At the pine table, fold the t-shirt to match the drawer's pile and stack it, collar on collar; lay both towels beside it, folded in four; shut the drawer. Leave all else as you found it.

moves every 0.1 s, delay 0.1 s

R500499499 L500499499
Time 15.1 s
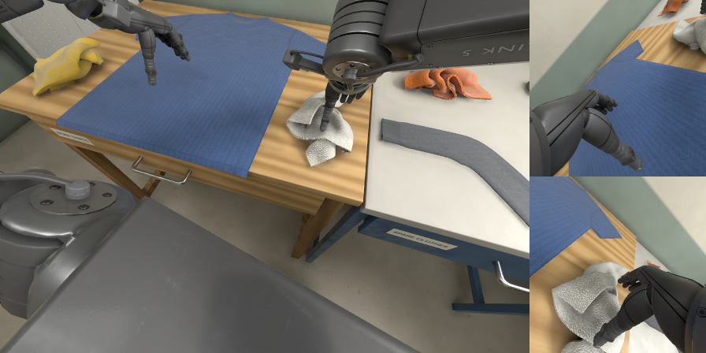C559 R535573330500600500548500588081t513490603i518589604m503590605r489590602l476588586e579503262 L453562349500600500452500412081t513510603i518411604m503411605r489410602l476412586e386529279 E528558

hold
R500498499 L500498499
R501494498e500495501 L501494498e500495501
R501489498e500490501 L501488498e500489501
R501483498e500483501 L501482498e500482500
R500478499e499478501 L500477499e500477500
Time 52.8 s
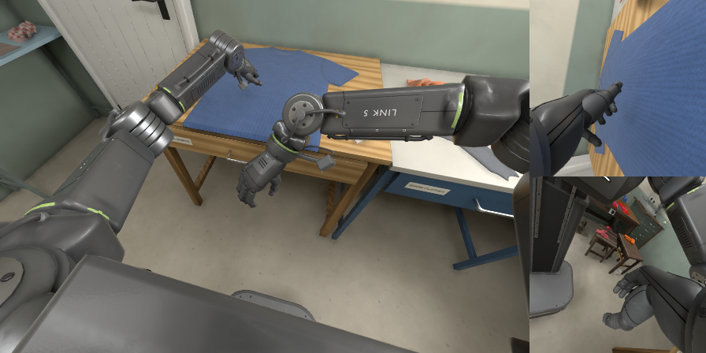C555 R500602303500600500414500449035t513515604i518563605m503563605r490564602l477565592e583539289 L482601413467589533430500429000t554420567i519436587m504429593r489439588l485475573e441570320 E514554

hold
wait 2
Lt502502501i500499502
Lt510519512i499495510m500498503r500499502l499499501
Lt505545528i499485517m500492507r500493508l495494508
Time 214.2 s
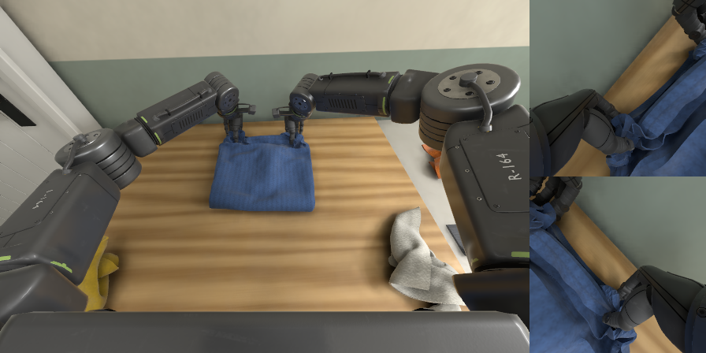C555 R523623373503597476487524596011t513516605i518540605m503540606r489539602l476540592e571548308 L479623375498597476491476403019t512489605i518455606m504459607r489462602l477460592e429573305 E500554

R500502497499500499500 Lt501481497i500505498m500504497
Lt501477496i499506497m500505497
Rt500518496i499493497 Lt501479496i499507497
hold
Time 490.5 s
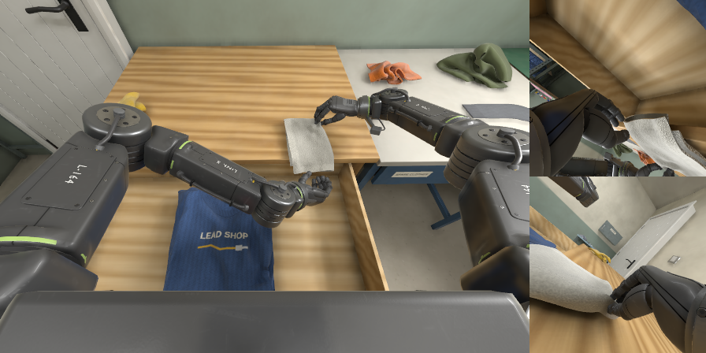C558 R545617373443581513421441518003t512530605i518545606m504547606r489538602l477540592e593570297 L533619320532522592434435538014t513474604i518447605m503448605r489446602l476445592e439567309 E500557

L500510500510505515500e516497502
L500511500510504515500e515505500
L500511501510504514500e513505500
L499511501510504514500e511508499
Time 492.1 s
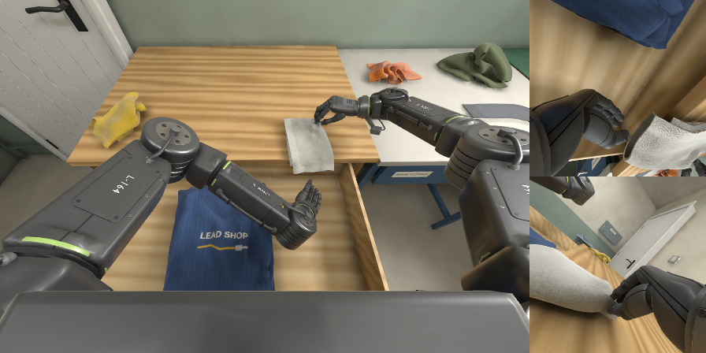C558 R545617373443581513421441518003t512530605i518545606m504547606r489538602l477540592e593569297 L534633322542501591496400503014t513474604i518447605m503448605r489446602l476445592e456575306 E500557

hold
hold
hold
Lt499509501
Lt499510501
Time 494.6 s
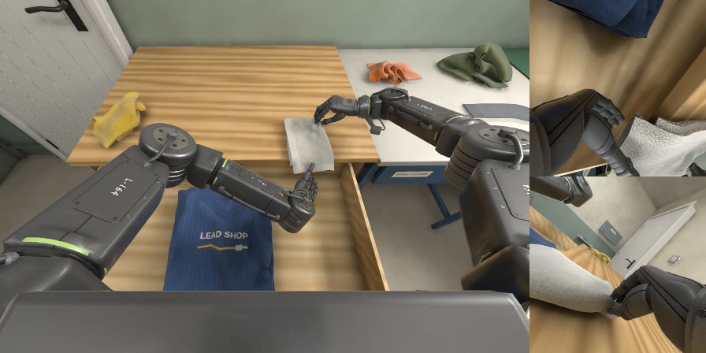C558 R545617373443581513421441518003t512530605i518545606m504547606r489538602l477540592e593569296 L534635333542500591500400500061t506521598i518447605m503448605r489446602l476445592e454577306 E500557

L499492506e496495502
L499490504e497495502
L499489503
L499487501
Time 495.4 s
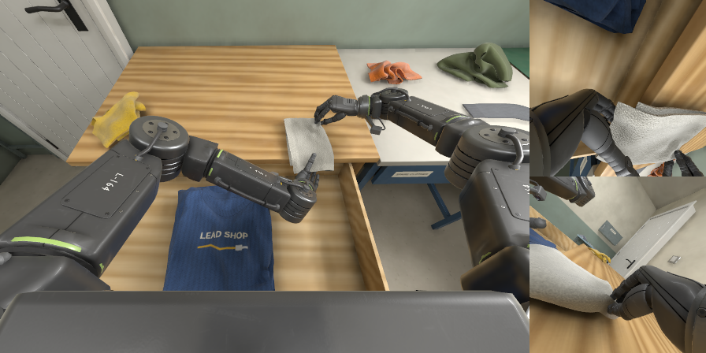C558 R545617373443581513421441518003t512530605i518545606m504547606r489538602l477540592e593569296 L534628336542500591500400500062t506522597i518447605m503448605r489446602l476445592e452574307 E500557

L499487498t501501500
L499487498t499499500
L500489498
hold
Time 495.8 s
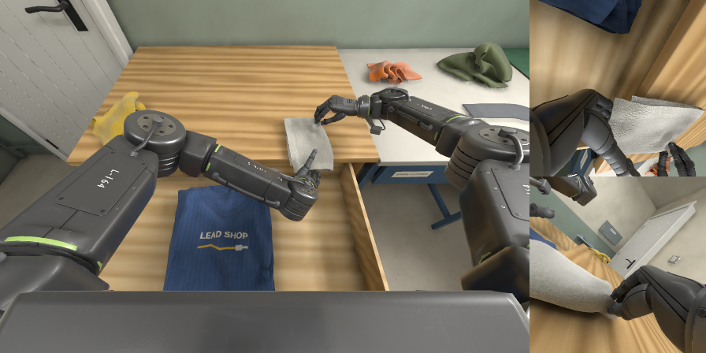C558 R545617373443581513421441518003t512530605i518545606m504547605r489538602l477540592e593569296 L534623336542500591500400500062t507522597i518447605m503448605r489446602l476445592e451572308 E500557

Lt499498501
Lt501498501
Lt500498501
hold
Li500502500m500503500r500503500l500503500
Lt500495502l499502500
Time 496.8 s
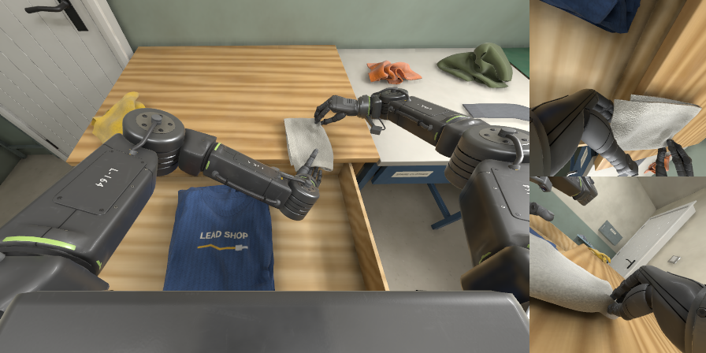C558 R545617373443581513421441518003t512530605i518545606m504547606r489538602l477540592e593569296 L534622335542500591500400500049t507512601i518449605m503451605r489450603l476448592e451571308 E500557

Lt501490503i500502500r500503500l500502500
Lt500490503i500502500m500502500
Lt501490502i500502500r500502500l501502500
Lt501489502i500502500l501502500
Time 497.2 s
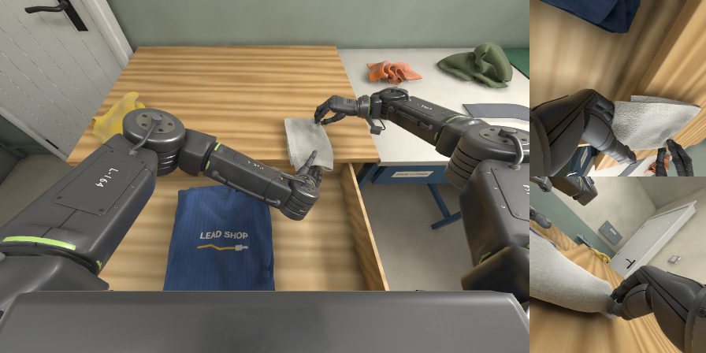C558 R545617373443581513421441518003t512530605i518545606m504547606r489538602l477540592e593569296 L534622335542500591500400500036t508501605i518452605m503454605r489453603l476450592e451571308 E500557

Lt502487501i500502500l501502500
Lt502487501i500502500
Lt502488500
Lt502488500
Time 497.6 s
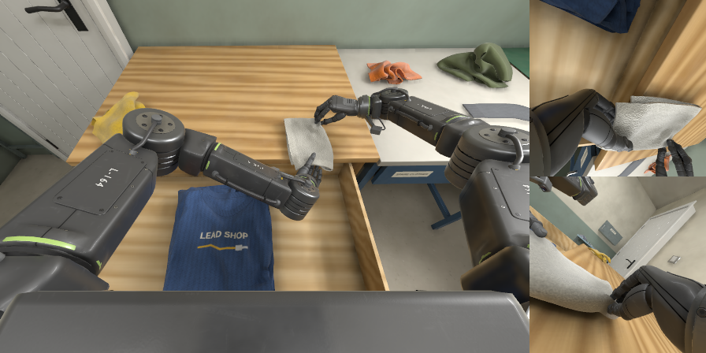C558 R545617373443581513421441518003t512530605i518545606m504547606r489538602l477540592e593569296 L534622335542500591500400500020t510486607i518454605m503454605r489454603l477452592e451571308 E500557

Lt502488499
Lt502488499
L499499500t502488498
L499498501t502489498
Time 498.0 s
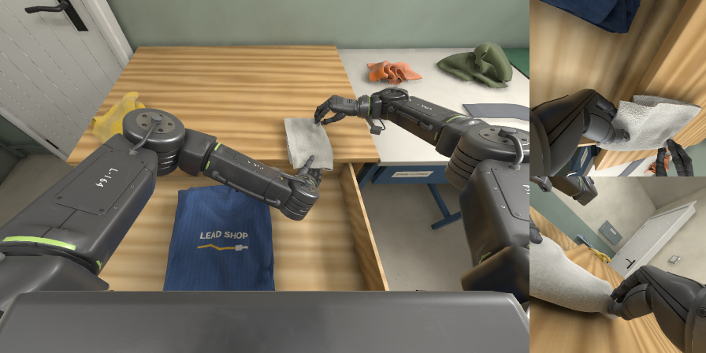C558 R545617373443581513421441518003t512530605i518545606m504547605r489538602l477540592e593569296 L534622335542500591500400500009t511475607i518453606m503454606r489454603l477452592e451571308 E500557

hold
L499498502
L500498502t502492498
L500498502
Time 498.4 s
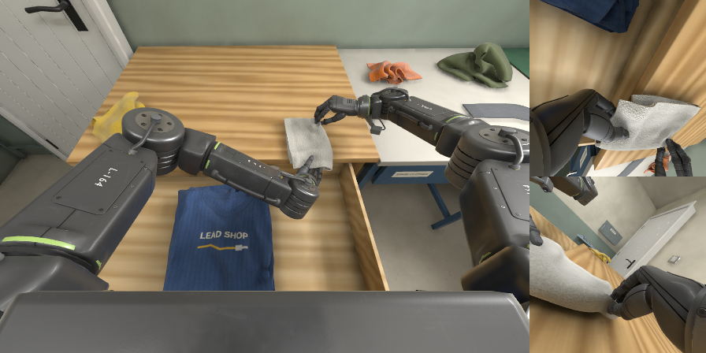C558 R545617373443581513421441518003t512530605i518545606m504547605r489538602l477540592e593569296 L534622336542500591500400500007t512472606i518451606m503453606r489454603l477452592e451571308 E500557

L500498501
Lt502492498
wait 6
Rt502514495i499492497r500501501l499501500
Rt501505497i500500499m500503499r499508502l498507501
Rt501493499i500510500m500511500r498519502l498516501
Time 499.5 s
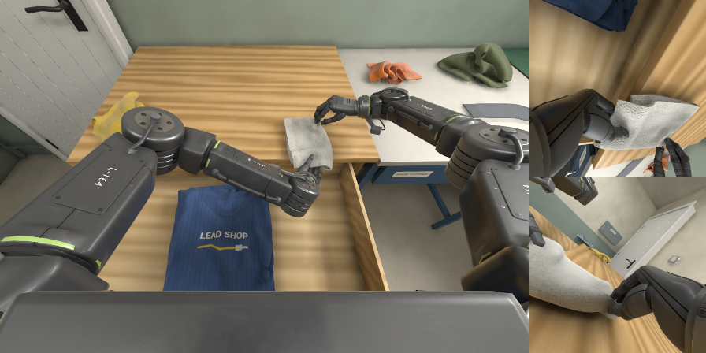C558 R545617373443581513421441518003t512530605i518545606m504547605r489538602l477540592e593569296 L534622337542500591500400500007t512471606i518451606m503453606r489454603l477452592e451570308 E500557

Rt501488500i500515500m500511500r500519501l500519500
Rt501487500i499515499m500512500r501512499
Rt501492500i499509499m500506500r502507498
Rt500497500i500503499r501504499l501505499
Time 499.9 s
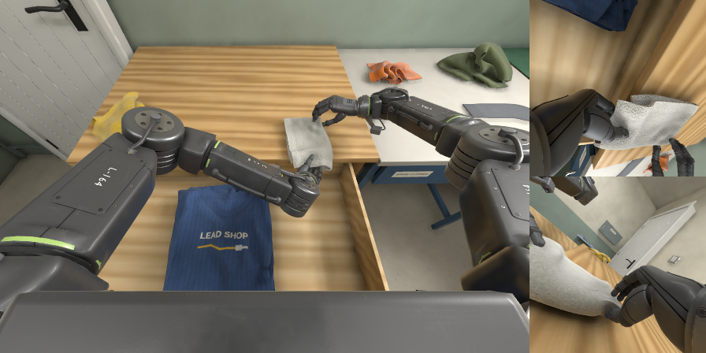C558 R545617373443581513421441518025t512520605i518558606m504558605r489557603l476558592e593569296 L534622337542500591500400500007t512471606i518451606m503453606r489454603l477452592e451570308 E500557

hold
hold
Rr500501500l500501500
R499498498
hold
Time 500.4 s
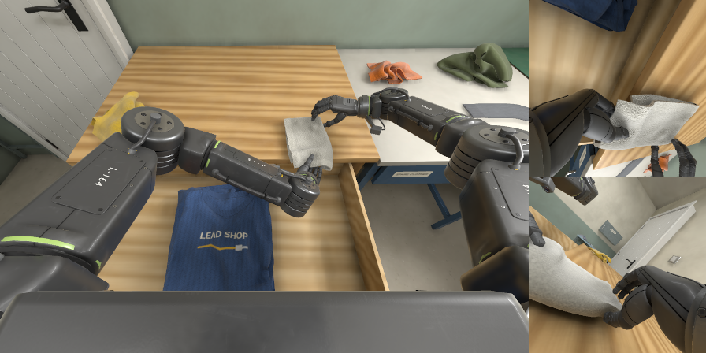C558 R545617373443581513421441518032t512517605i518561605m504561605r490561602l477563591e593569296 L534622337542500591500400500007t512471606i518451606m503453606r489454603l477452592e451570308 E500557

hold
R499498499
R501495499
R505488499
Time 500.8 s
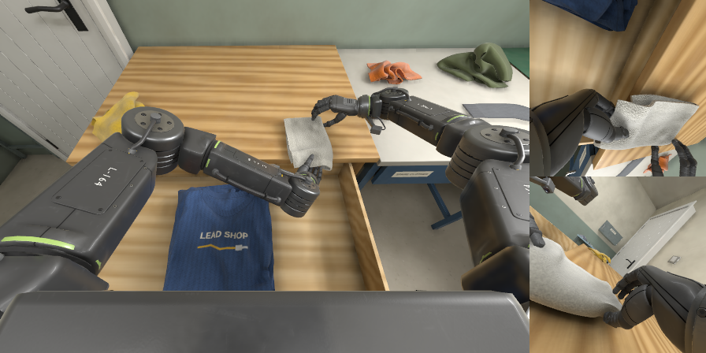C558 R545617373443581513421441518032t512517605i518561605m504561605r490562602l477563592e593569296 L534622337542500591500400500007t512471606i518451606m503453606r489454603l477452592e451570308 E500557

R510481499
R513476498
R513474496500502500500
R513472491500507501500
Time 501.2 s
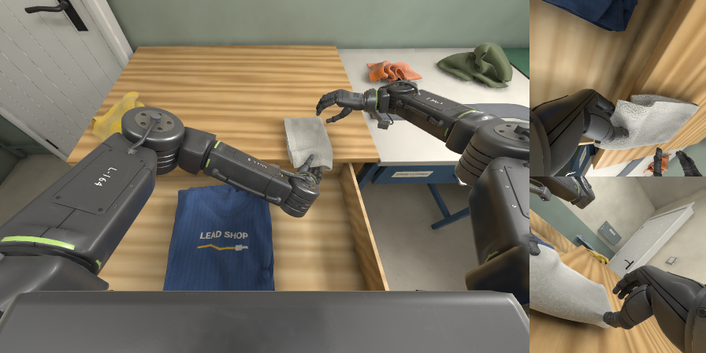C558 R549611373443581513421441518031t512517605i518561605m504561605r490562602l477563592e595566296 L534622337542500591500400500007t512471606i518451606m503453606r489454603l477452592e451570308 E500557

R512471486501512501500
R511469482501515501500
R510468480501516501500
R510469480501516502500
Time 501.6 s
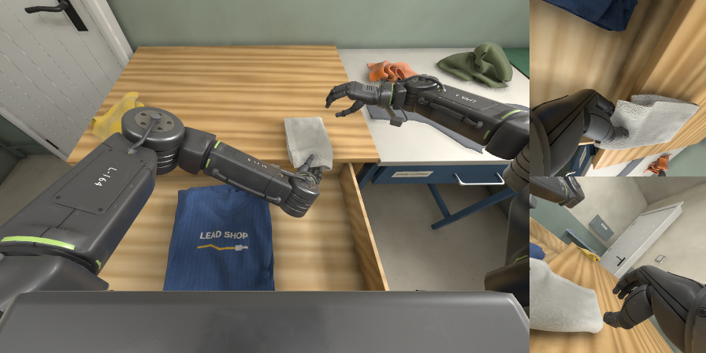C558 R553602369445581521424441528031t512517605i518561605m504561605r490562602l477563592e607561287 L534622337542500591500400500007t512471606i518451606m503453606r489454603l477452592e451570308 E500557

R510469481501517502500
R510469481501517502500
R509473483501515502500
R505481488
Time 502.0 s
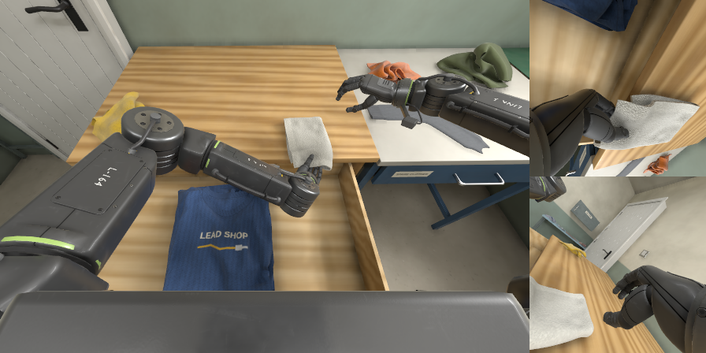C558 R557592364449579533432439542031t512517605i518561605m504561605r490562602l477563592e618555275 L534622337542500591500400500007t512471606i518451606m503453606r489454603l477452592e451570308 E500557

hold
R500497497
hold
R499499499500500500500
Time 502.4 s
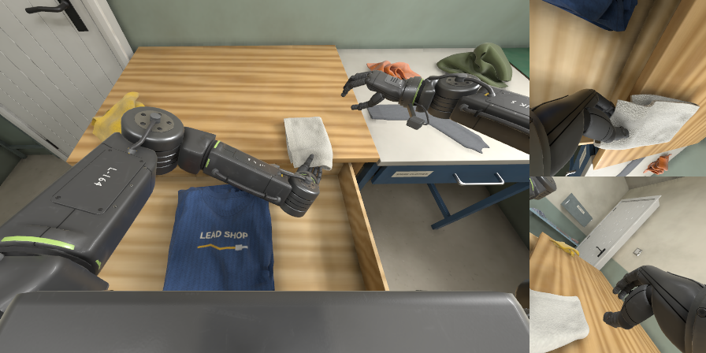C558 R558589362450579536436438545031t512517605i518561605m504561605r490562602l477563592e621553269 L534622337542500591500400500007t512471606i518451606m503453606r489454603l477452592e451570309 E500557

hold
B493500500
R499499499 B479500500
B464500500
B453500500
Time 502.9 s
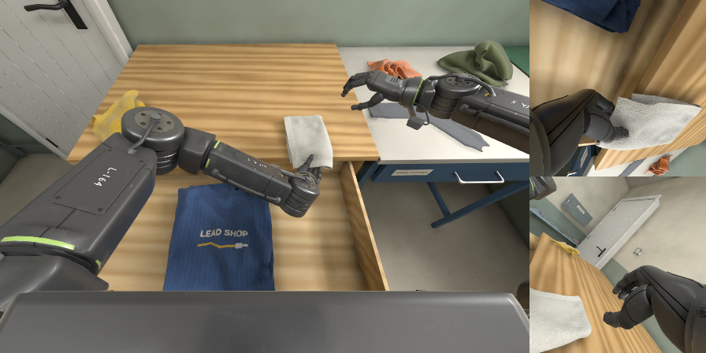C559 R558589361450579535436439546031t512517605i518561605m504561605r490562602l477563592e621553267 L534622336542501591500400501007t512471606i518451606m503453606r489454603l477452592e451570306 E500557

B450500500
B456500500
B468500499
B484500499
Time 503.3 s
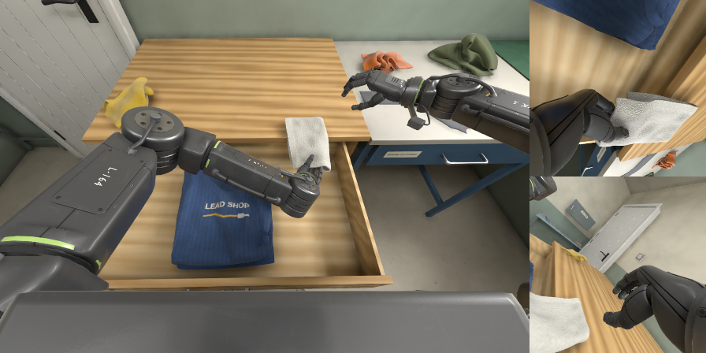C558 R558588362450578536436438545031t512517605i518561605m504561605r490562602l477563592e621553271 L534621337542499591500400499006t512471606i518451606m503453606r489454603l477452592e451570311 E500557

hold
hold
hold
hold
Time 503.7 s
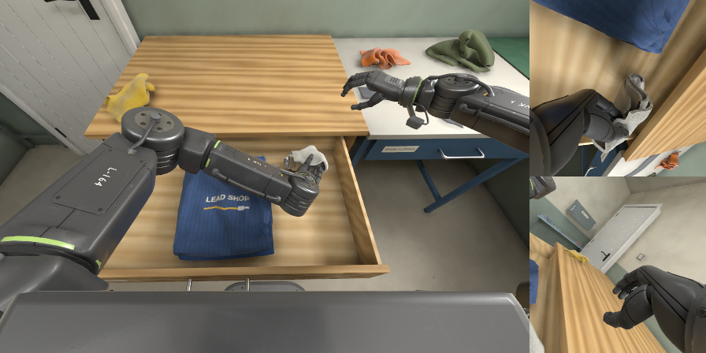C558 R558589362450579536436438546031t512517605i518561605m504561605r490562602l477563592e620553270 L534622337542500591500400500007t512471606i518451606m503453606r489454603l477452592e451570308 E500557

hold
hold
hold
hold
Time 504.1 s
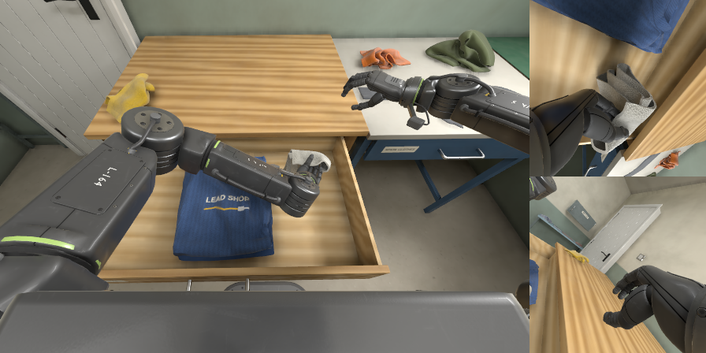C558 R558588362450579536436438545031t512517605i518561605m504561605r490562602l477563592e621553270 L534621337542500591500400500006t512471606i518451606m503453606r489454603l477452592e451570309 E500557

hold
hold
hold
hold
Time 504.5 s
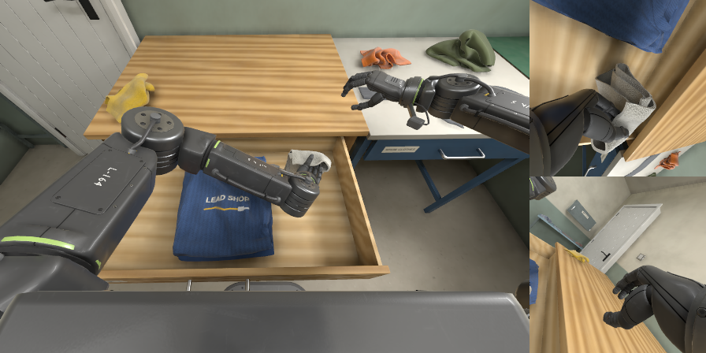C558 R558589362450579536436438545031t512517605i518561605m504561605r490562602l477563592e621553269 L534622337542500591500400500006t512471606i518451606m503453606r489454603l477452592e451570309 E500557

hold
hold
L499494503
L499489506
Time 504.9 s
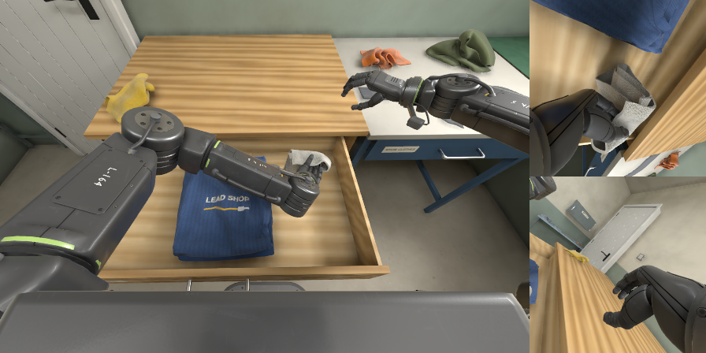C558 R558589362450579536436438545031t512517605i518561605m504561605r490562602l477563592e621553269 L534622337542500591500400500006t512471606i518451606m503453606r489454603l477452592e451570309 E500557

L499486510
L499486512500500500500
L499489515499500501500
L500492517498501501500
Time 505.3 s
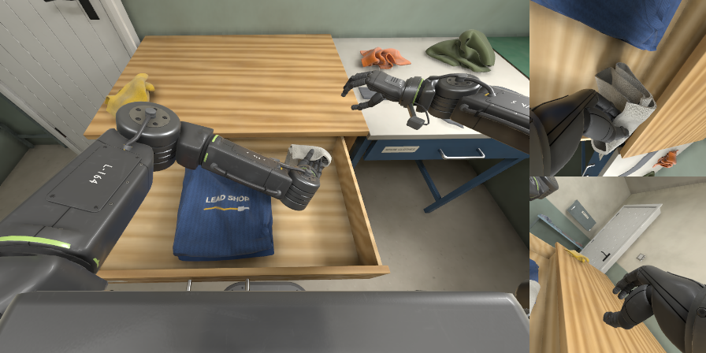C558 R558589362450579536436438545031t512517605i518561605m504561605r490562602l477563592e621553269 L534618340542500591500400500006t512471606i518451606m503453606r489454603l477452592e450568309 E500557

L500495518497501502500
L500497519496501502500
L500499518496501502500
L500501517496501502500
